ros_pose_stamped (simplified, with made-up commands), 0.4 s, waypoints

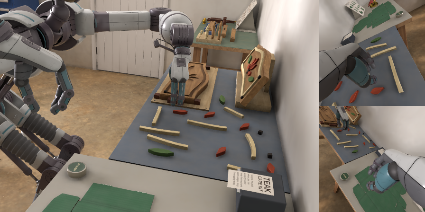R 399 -640 273, -1 0 -100, 94 35 -1, 23, tips 21 36 153, 33 80 155, 9 80 154. L 671 -122 83, 1 0 -100, -20 98 0, 25, tips 21 -35 153, 34 -81 155, 9 -80 155. Camera 721 -1272 609, -9 89 -44, 99 12 6
right_pose: {position: {x: 0.3989, y: -0.6396, z: 0.2725}, orientation: {x: -0.571, y: -0.821, z: 0.001, w: 0.004}}
right_gripper: {position: 0.0231}
right_thumb: {thumb_x: 0.0214, thumb_y: 0.0363, thumb_z: 0.1534}
right_index: {index_x: 0.0333, index_y: 0.0798, index_z: 0.1549}
right_middle: {middle_x: 0.0092, middle_y: 0.0797, middle_z: 0.1543}
left_pose: {position: {x: 0.6708, y: -0.1223, z: 0.0832}, orientation: {x: -0.098, y: 0.995, z: 0.002, w: 0.004}}
left_gripper: {position: 0.0248}
left_thumb: {thumb_x: 0.0214, thumb_y: -0.0354, thumb_z: 0.1532}
left_index: {index_x: 0.0337, index_y: -0.0809, index_z: 0.1545}
left_middle: {middle_x: 0.0091, middle_y: -0.0803, middle_z: 0.1546}

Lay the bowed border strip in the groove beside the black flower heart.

right_pose: {position: {x: 0.3987, y: -0.6396, z: 0.2723}, orientation: {x: -0.571, y: -0.821, z: 0.000, w: 0.004}}
right_gripper: {position: 0.0233}
right_thumb: {thumb_x: 0.0214, thumb_y: 0.0364, thumb_z: 0.1534}
right_index: {index_x: 0.0333, index_y: 0.0804, index_z: 0.1548}
right_middle: {middle_x: 0.0092, middle_y: 0.0797, middle_z: 0.1544}
left_pose: {position: {x: 0.6775, y: -0.2346, z: 0.0658}, orientation: {x: 0.011, y: 1.000, z: 0.001, w: 0.005}}
left_gripper: {position: 0.0252}
left_thumb: {thumb_x: 0.0215, thumb_y: -0.0352, thumb_z: 0.1532}
left_index: {index_x: 0.0336, index_y: -0.0815, index_z: 0.1545}
left_middle: {middle_x: 0.0091, middle_y: -0.0804, middle_z: 0.1546}
